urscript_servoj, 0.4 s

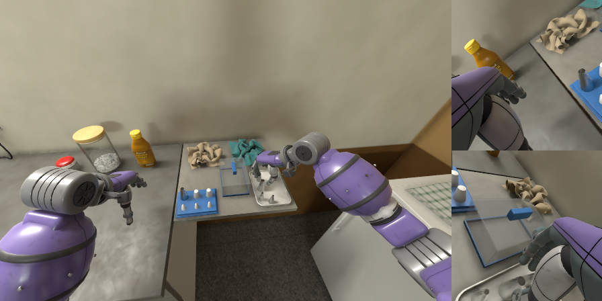R joints 40 41 -29 104 53 -70 -3, 483 -182 970, 0 1 -100, 81 58 0, 33, tips 15 23 124, 24 71 125, 6 71 125, -10 40 66. L joints 20 21 -1 133 18 -101 15, 401 220 1014, 0 -1 -100, -100 0 0, 96, tips 15 12 123, 21 -106 124, 4 -106 125, -13 -107 122. Torso joints 525. Base. Head -6 40. Camera 105 -9 1431, 76 -8 -64, -10 -100 0
servoj([0.6911, 0.7121, -0.5013, 1.8099, 0.9190, -1.2290, -0.0569]) # right
rq_move(166) # right
set_thumb([0.015, 0.023, 0.124]) # right
set_index([0.024, 0.071, 0.125]) # right
set_middle([0.006, 0.071, 0.125]) # right
set_ring([-0.010, 0.040, 0.066]) # right
servoj([0.3426, 0.3641, -0.0222, 2.3134, 0.3211, -1.7700, 0.2689]) # left
rq_move(0) # left
set_thumb([0.015, 0.012, 0.123]) # left
set_index([0.021, -0.106, 0.124]) # left
set_middle([0.004, -0.106, 0.125]) # left
set_ring([-0.013, -0.107, 0.122]) # left
set_torso([0.525])
set_base([0.000, 0.000, 0.0000])
set_head([-0.1000, 0.7007])

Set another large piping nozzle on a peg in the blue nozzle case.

servoj([0.6537, 0.6935, -0.5181, 1.7500, 0.8923, -1.1545, -0.0985]) # right
set_index([0.023, 0.070, 0.125]) # right
set_middle([0.006, 0.072, 0.125]) # right
set_base([0.000, 0.000, -0.0001])
set_head([-0.1017, 0.7026])
